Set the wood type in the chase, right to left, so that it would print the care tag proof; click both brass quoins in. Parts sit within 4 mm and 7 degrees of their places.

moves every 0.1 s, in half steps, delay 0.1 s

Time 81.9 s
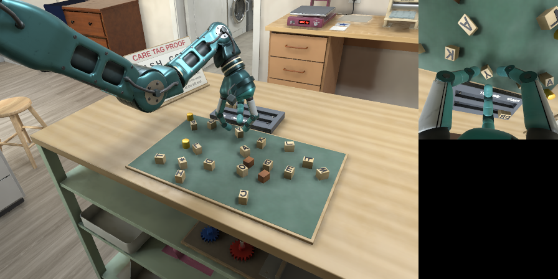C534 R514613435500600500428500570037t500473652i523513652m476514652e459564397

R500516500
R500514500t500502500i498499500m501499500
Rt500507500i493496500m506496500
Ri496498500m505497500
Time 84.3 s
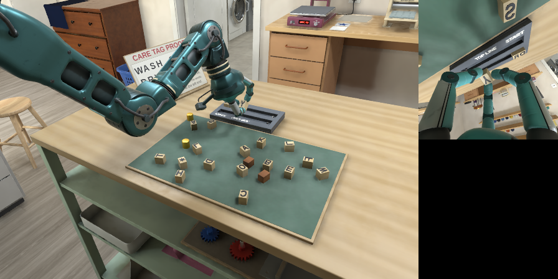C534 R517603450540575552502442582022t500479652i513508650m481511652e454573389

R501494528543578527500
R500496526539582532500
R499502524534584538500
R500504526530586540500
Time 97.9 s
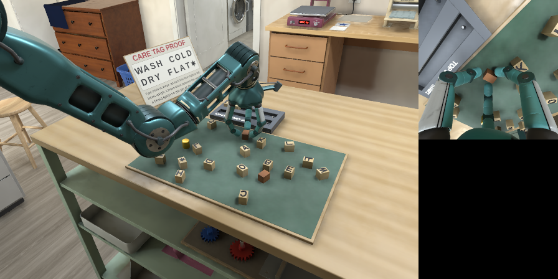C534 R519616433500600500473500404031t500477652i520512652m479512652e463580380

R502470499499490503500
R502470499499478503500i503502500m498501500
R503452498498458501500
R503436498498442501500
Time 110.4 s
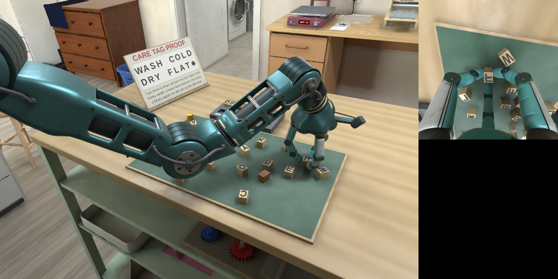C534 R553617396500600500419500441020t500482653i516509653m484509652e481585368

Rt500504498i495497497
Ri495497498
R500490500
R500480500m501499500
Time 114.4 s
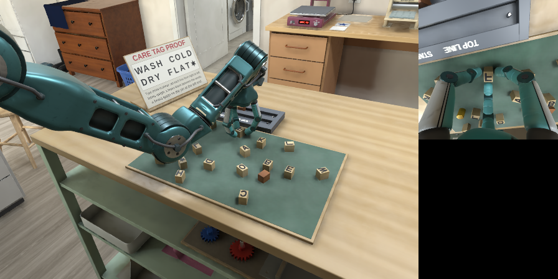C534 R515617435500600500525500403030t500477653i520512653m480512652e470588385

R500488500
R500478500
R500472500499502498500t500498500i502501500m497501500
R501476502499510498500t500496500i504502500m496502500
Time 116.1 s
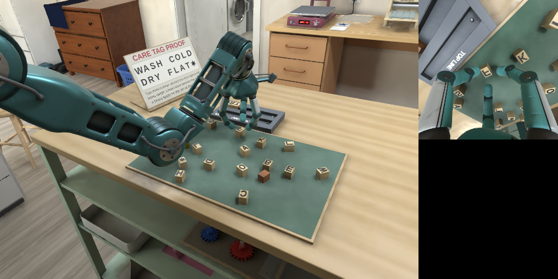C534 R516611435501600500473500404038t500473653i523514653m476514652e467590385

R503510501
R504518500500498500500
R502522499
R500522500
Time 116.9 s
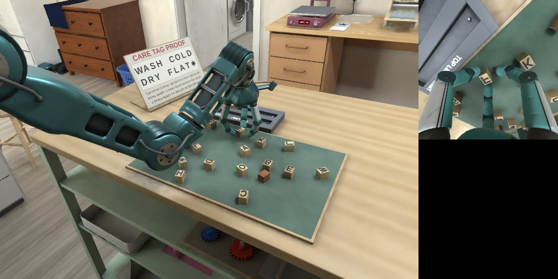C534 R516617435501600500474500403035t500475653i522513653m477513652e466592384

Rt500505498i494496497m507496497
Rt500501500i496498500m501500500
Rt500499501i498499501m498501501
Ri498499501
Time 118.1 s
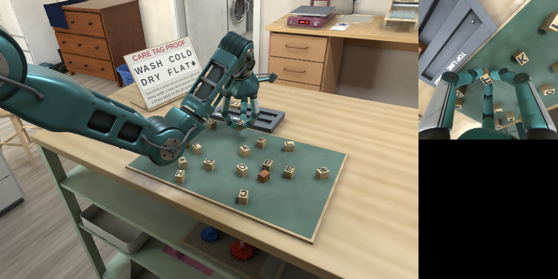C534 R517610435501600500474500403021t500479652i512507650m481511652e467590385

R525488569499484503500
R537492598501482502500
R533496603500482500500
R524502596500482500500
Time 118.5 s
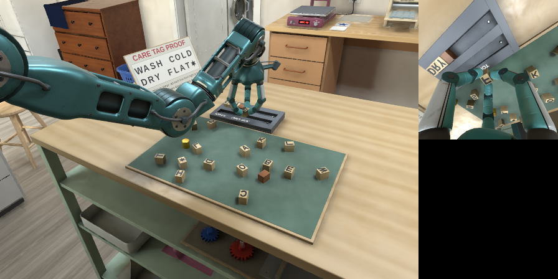C534 R523608451498600499486499401021t500479652i512507650m481511652e473578394

R514506577502486499500
R509506554502492496500
R507506533504496495500
R506504520
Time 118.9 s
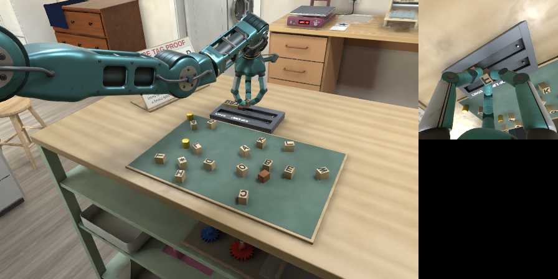C534 R525609466499600498495498400021t500479652i512507650m481511652e477560404

R502504511503500498500
R500504504
hold
hold
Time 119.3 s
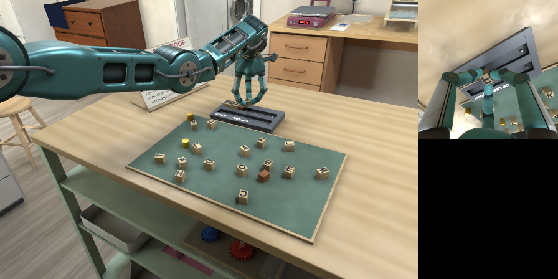C534 R526610468500600500495500400021t500479652i512507650m481511652e477558405

hold
R502502499
R503504498
R504506500
R503510501
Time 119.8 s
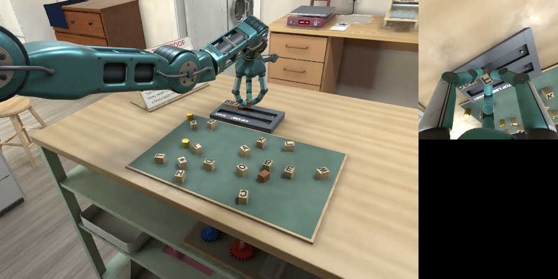C534 R526610468500600500495500400021t500479652i512507650m481511652e477558405

R500512500
R500510500
R500510500
R500510500
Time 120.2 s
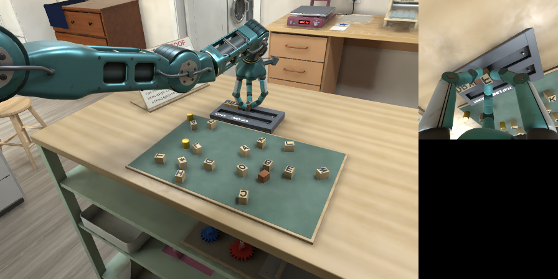C534 R527613468500600500495500400021t500479652i512507650m481511652e478557405

R500512500
R500512500
R498510501
R495506503
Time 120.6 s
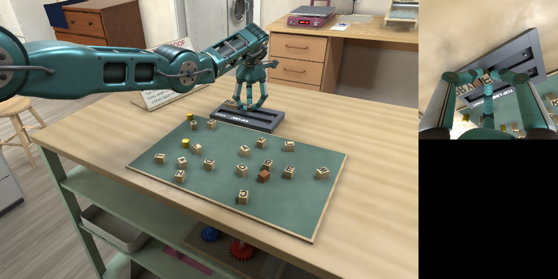C534 R527615468500600500495500400021t500479652i512507650m481511652e478557405

R492502505
R493500504
hold
hold
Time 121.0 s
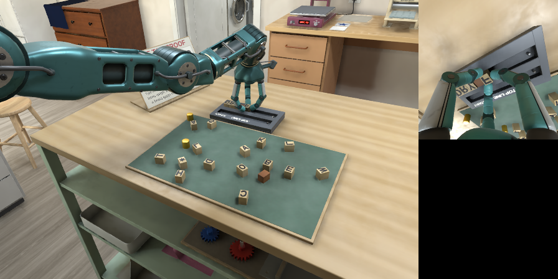C534 R525615469500600500495500400021t500479652i512507650m481511652e477558405

hold
Rt500502500m503498499
Rt500501500m501500500
Rt500499500i501501500m499500500
Rt500498500i502501500m499501500
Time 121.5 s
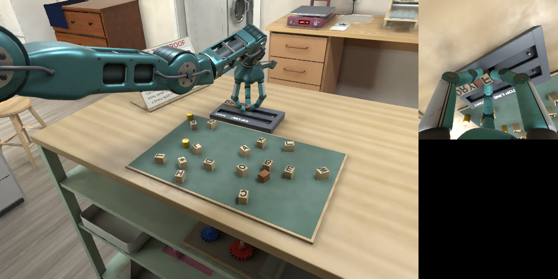C534 R525615469500600500495500400021t500479653i512507650m481511652e477558405

Rt500498499i503502500m498501499
Rt500497500m497502500
Rt500495500i508504501m495503500
Rt500496500i508505501m497502500
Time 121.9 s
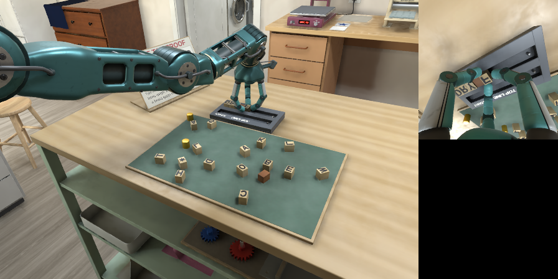C534 R526615469500600500495500400026t500476652i514508650m479512652e477558405

Rt500497500i507504501
Ri504502501
R500498500i502501501
R500492500
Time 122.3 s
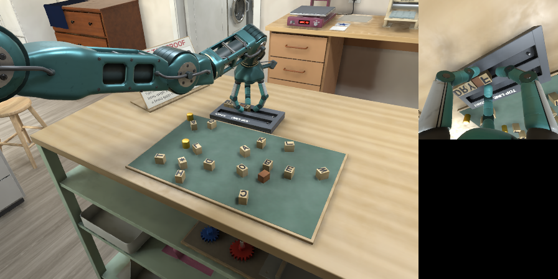C534 R526615469500600500495500400037t500473652i522513651m476514652e477558405

R500484500t500503499i498499499m503498499
R500474500t500501500i501500500m501500500
R501474494500498500500t500503501i498499501m503498501
R505482482498494501500t500501500i498499500m501499500
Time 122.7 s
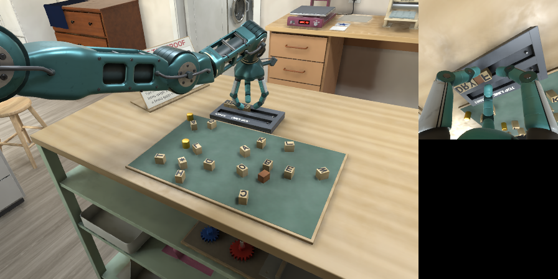C534 R526612469500600500495500400035t500474652i522513651m477513652e477558405

R517490460497490502500t500501500i500500501m500500501
R531490433495482503500t500502499i498499499m502499499
R540494410495476503500t500505499i495497498m506497498
R544496398497472502500t500500501i499499500m501499500
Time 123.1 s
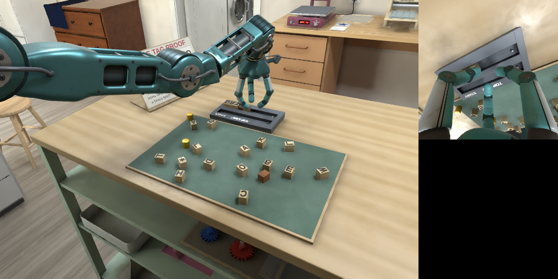C534 R529609460499600498503498400033t500475652i521512652m478513652e480559401

R544498391498470504500t500502499i496498499m504498499
R541502390499470503500t500498500i502501501m498501501
R538504392503472501500t500499500
R536506396504474500500
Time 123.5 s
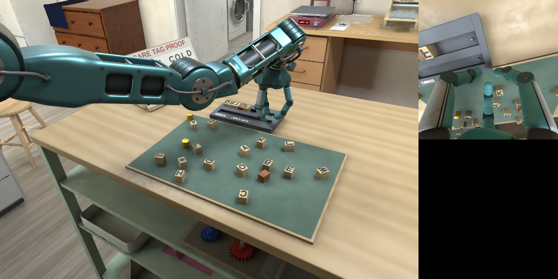C534 R538609437498600497525497403026t500478651i518510651m482511651e487561389

R530504410503478498500
R523504428502484499500
R516504451502490499500
R509504473
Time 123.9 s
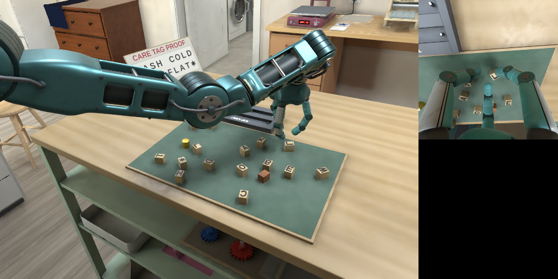C534 R545610418500600500540500409030t500476652i520512652m480512652e492564378

R504504488
R502504496
hold
hold
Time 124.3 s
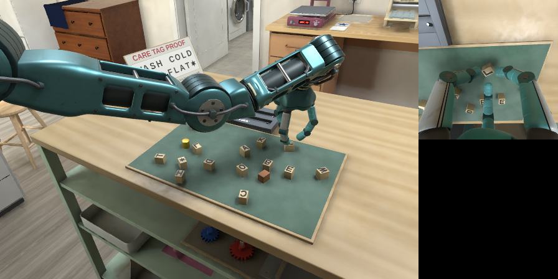C534 R546611414500600500542500409030t500476652i520512652m480512652e492564376

hold
hold
R500510500500498500500
R500518500500496500500
R500522500
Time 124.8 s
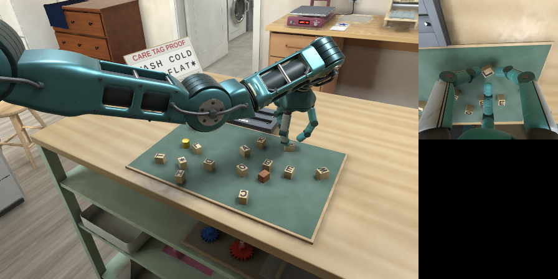C534 R546612414500600500543500410030t500476652i520512652m480512652e492564376

R500522500
R500518500
R500512500
R500506500
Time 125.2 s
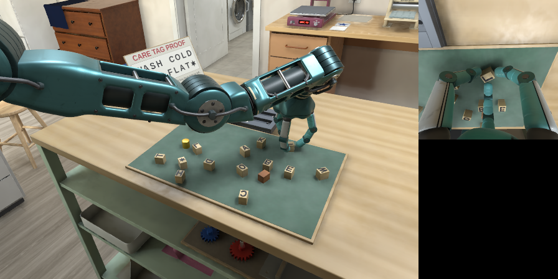C534 R547616414500600500544500410030t500476652i520512652m480512652e492564376

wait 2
Rt500502500i498499500m502499500
Rt500504500i497498500m504498500
hold
Rt500504500i496498500m504498500
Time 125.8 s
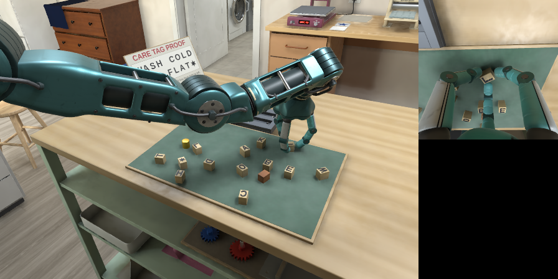C534 R547617414500600500544500410027t500478652i519511652m481511652e492565376

Rt500504500i496498500m504498500
Rt500504500m504498500
Rt500501499i498499499m502499499
Rt500503498i496498497m504497497
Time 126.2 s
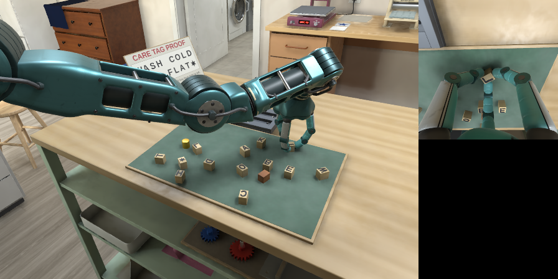C534 R547617414500600500544500410020t500482653i516509653m484509653e492565376

hold
Rt500504499i496498499m505497498
Rt500504499
Ri496498499
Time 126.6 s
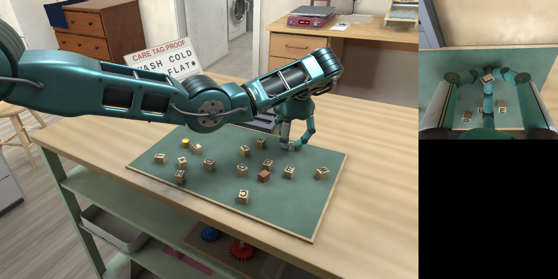C534 R547617414500600500544500410019t500482652i515509652m485509652e492565376

Rm505497498
Rt500504498
R500492500
R500482500e500484500
R500468500e500468500
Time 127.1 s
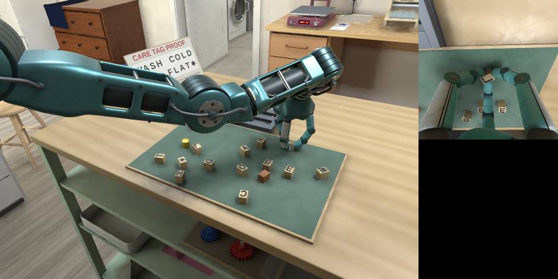C534 R547616414500600500544500410018t500482652i515508652m485509652e492565376

R500456500e500458500
R498448501e500458500
R500452500e500458500
R500458500e500460500
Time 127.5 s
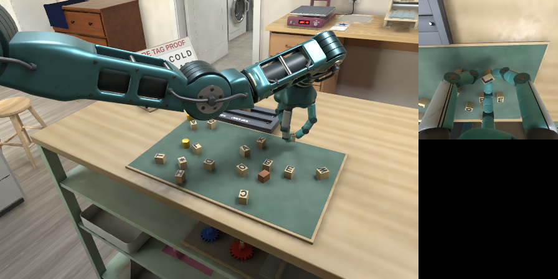C534 R546607414500600500544500410018t500482652i515508652m485509652e492557376

R500464500e500462500
R500462500e500462500
R500464500e500462500
R500460500e500462500
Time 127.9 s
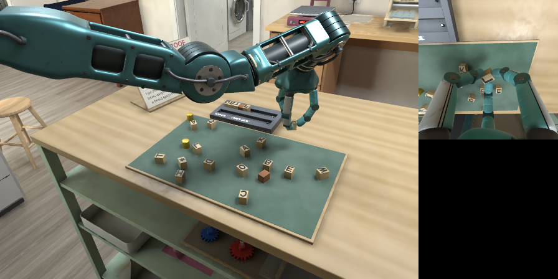C534 R547599414500600500544500410018t500482652i515508652m485509652e492548376

R500462500e500462500
R500464500e500462500
R500464500e500462500
R500462500i496497498m505496498e500462500
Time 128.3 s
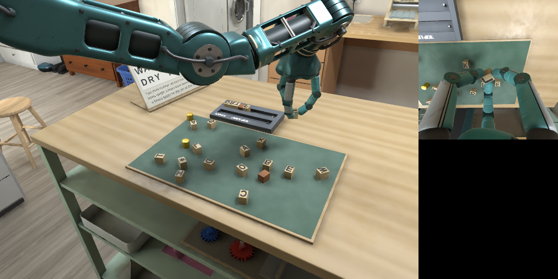C534 R547590414500600500544500410018t500482652i515508652m485509652e492540376

R498462501e500462500
R498460501m505496497e500460500
R500464500m505496497e500460500
R500476500m505496497e499464498
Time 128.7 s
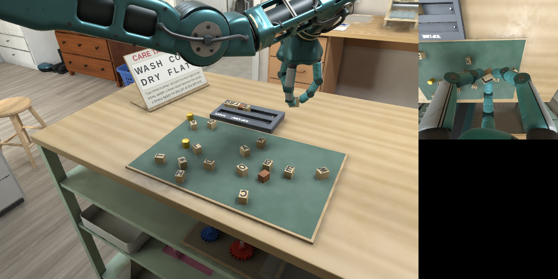C534 R546582414500600500544500410018t500482652i515508652m485509652e492531376

R500488500m505496498
Rm504496498
Ri496497498m504496497
Ri496497498m505495497
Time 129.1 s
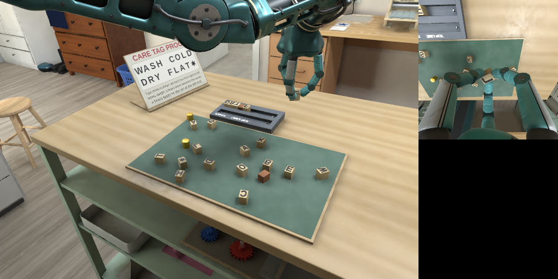C534 R546579414500600500544500410018t500482652i515508652m485509652e492527376

Ri496497498m505495497
Ri496497498m504496498
R491506504498506501500i496497498m504496498
R480518510494516502500i496497498m504495498
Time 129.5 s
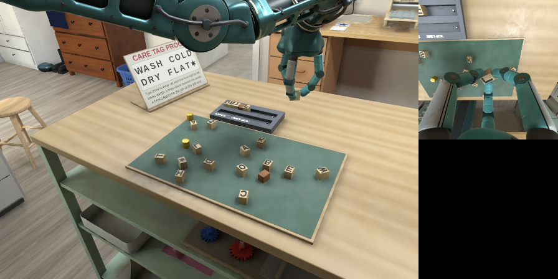C534 R547579414500600500544500410018t500482652i515508652m485509652e492527376

R463540524487536501500i497497498m505495497
R448558538483558499500i497497498m505495497
R429572545486572497500m505495498
R418574546492580495500i497497499m504495498
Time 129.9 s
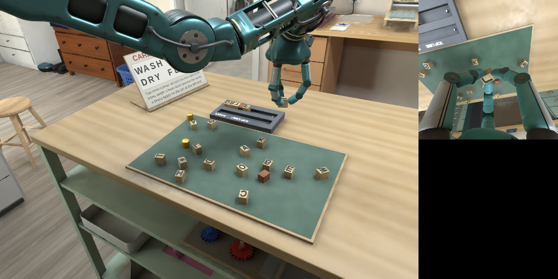C534 R539587418498600492519492402018t500482652i515508652m485509652e484538379

R412574540501578494500i497497499m504495498
R413568535510572494500t500505498m504495497
R426556526513558494500i497497498m504495497
R445542518513542494500i497497498m504495497
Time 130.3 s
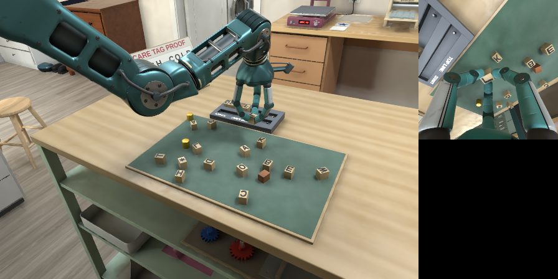C534 R521603427497600493463493408018t500482652i515508652m485509652e463559379

R467528512508526495500i497497498m504495498
R481518507502514496500m504495498
R493520504i497497499m504495498
R498526501m505495497
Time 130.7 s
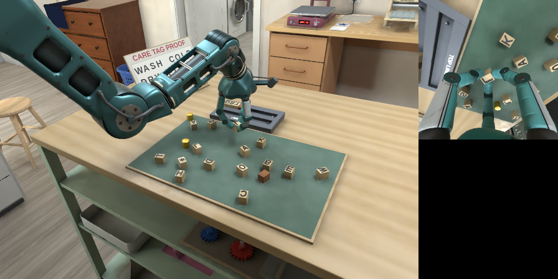C534 R513609430500600500443500418018t500482652i515508652m485509652e452566376

R500528500i497497498m505495497
R500526500i497497498m505495497
R500520500i497497498m504495497
R499514498i497497499m504495498
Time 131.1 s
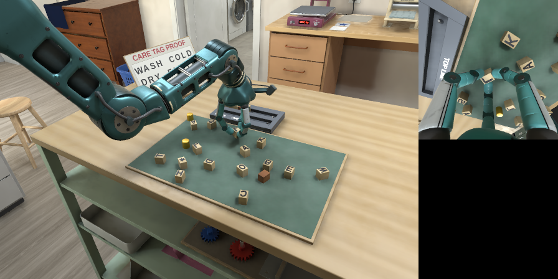C534 R513615431500600499442500418018t500482652i515508652m485509652e451566376

R500506500i497497499m504495498
R500502500m504495498
Ri497497498m504495497
Ri497497498m504495497
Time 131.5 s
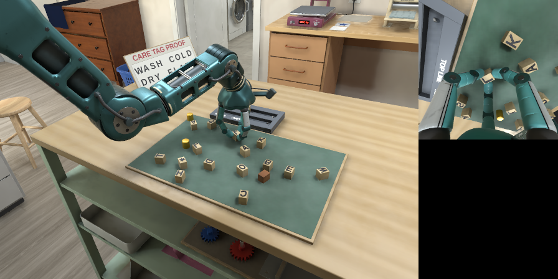C534 R513617431500600500442500418018t500482652i515508652m485509652e451566376

Rt500504499i497498499m504496498
Rt500502500i499499500m502498500
Rt500499500i501500500m500500501
Rm499501500
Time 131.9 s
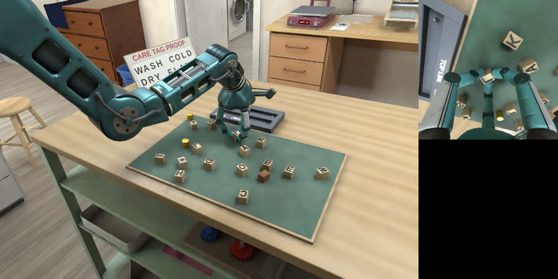C534 R513617431500600500442500418019t500482652i515509652m485509652e451566376

Rt500498499i502501499m498501499
Rt500498499i502501500m498501499
Rt500496500i504502500m497502500
Rt500497500i504502500
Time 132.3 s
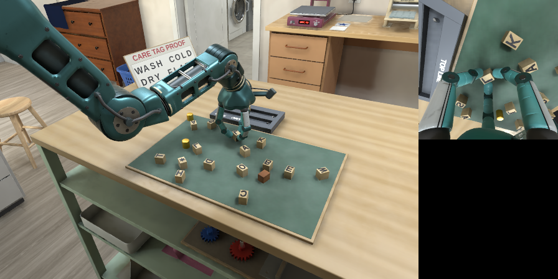C534 R513617431500600500442500418023t500480652i516509652m483510652e451566375

Ri503502500m498501500
R500494500t500499500m498501500
R500488500
R500480500
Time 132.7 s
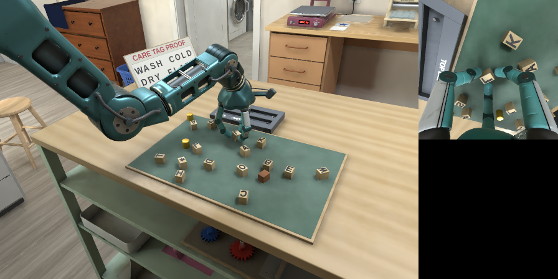C534 R513616431500600500442500418030t500477652i520512652m480511652e451566376

R500474500t500497500i502501500m498501500
R501474502501492502500t500496500i503502500m497502500
R500478504498482504500
R502482503491460504500
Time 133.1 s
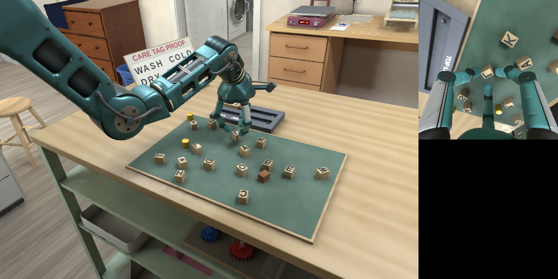C534 R513612431500600500444500417034t500474652i522513652m478513652e452566376

R507482503485436503500
R507486503485420503500
R504492502489412505500
R503498501494408506500
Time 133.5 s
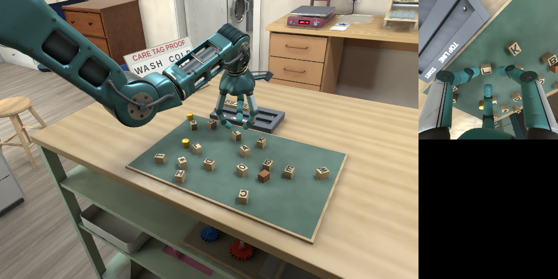C534 R513608431500600490484491402038t500473652i523513652m476514652e459561380

R504502500500408507500
R501506502507412507500
R498508501513418509500
R497508499514434507500
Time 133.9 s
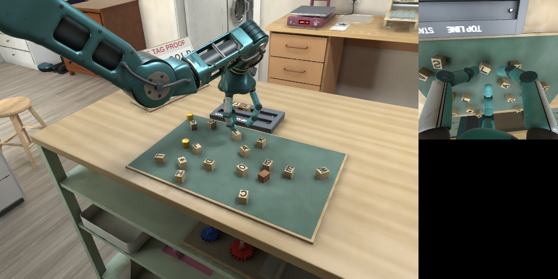C534 R514608431503600491550491414038t500473652i523513652m476514652e467553384

R499506498513452506500
R500504500508468505500
R500504500504482502500
R500504500500492500500
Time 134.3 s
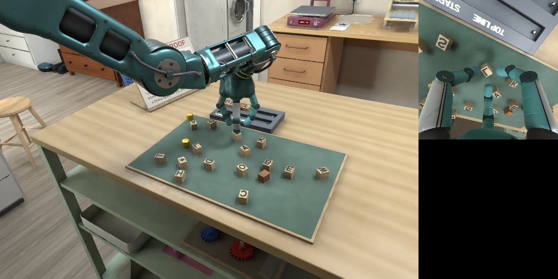C534 R513610432500600500579500439038t500473652i523513652m476514652e472548385

hold
R500502500
hold
hold
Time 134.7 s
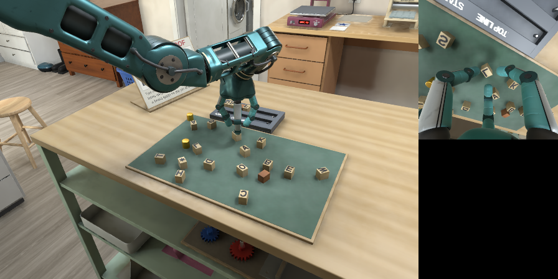C534 R513611432500600500582500442038t500473652i523513652m476514652e473547385

R503508501
R503518501
R501522502
R501520502
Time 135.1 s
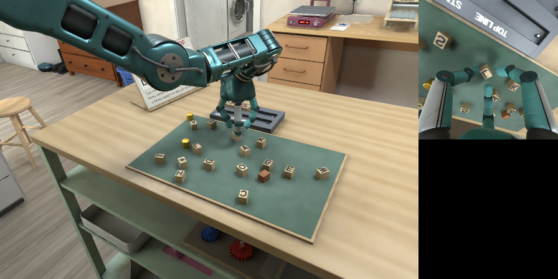C534 R514613432500600500582500442038t500473652i523513652m476514652e473547385

R501516502
R500512500t500501500i498499500m502499500
Rt500507500i493496500m507496500
Rt500511500i491495500m509495500
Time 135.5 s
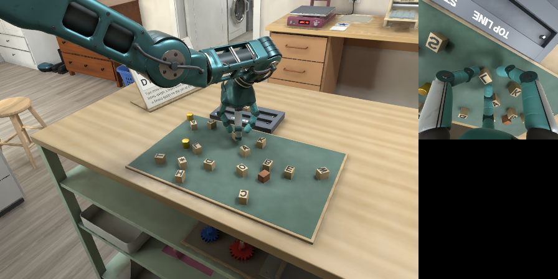C534 R514616432500600500581500442037t500473652i523513652m477513652e474545386

Rt500501500i498499499m502499499
Rt500502499i496498498m505497497
Rt500502498
Rt500505498i496498498m506497498
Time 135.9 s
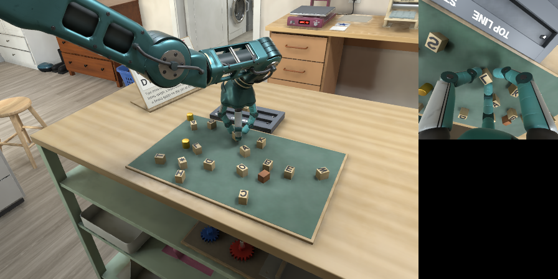C534 R514616432500600500581500442026t500477652i517510651m481511652e474546386

R500492500i497498499
R500480500
R500468500
R499464503500502500500
